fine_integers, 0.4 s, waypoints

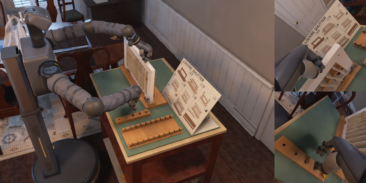R 490 -300 83, 19 -9 -98, -1 100 -9, 22, tips 15 29 124, 24 66 125, 6 65 125, -10 40 66, -22 39 60. L 629 -174 318, 1 -1 -100, -91 40 -2, 0, tips 9 -43 123, 19 -45 124, 6 -44 67, -10 -41 59, -22 -40 54. Base. Camera 47 -1435 1191, 30 72 -63, 92 -39 -1
48999,-29965,8283,-292,29503,-1308,2167,1504,2869,12439,2365,6555,12516,625,6518,12532,-996,4008,6605,-2158,3930,5974,62929,-17419,31763,-17097,26272,-216,0,901,-4310,12260,1855,-4469,12353,631,-4433,6735,-967,-4121,5946,-2165,-4026,5372,0,0,0

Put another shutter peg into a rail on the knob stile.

48148,-31975,7749,526,31406,-18,2196,1502,2792,12389,2357,6545,12528,621,6557,12566,-992,4080,6538,-2069,3937,5913,63283,-17387,30090,-17118,26347,-1,0,1615,-5040,12056,1900,-3951,12135,633,-4432,6745,-974,-4131,5982,-2137,-4058,5367,-3,-1,0
